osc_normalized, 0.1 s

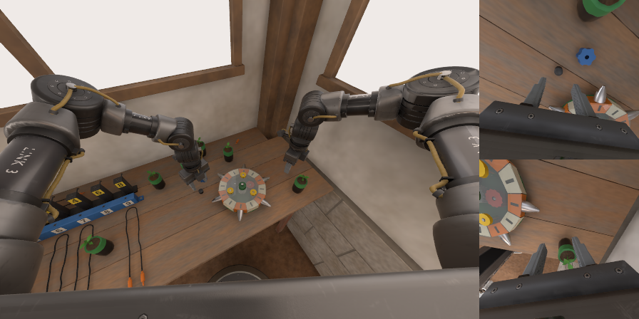R 541 -241 973, 0 0 -100, 77 -63 0, 50. L 508 159 913, 0 0 -100, 69 -73 0, 50. Base. Head -3 50. Camera 127 -2 1524, 64 -3 -77, -5 -100 0

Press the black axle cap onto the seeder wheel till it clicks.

[0.000, 0.000, 0.000, 0.000, 0.000, 0.000, 0.09, 0.002, 0.003, -0.048, 0.000, 0.000, 0.000, 0.09, 0.000, 0.000, 0.000, 0.000, 0.000]
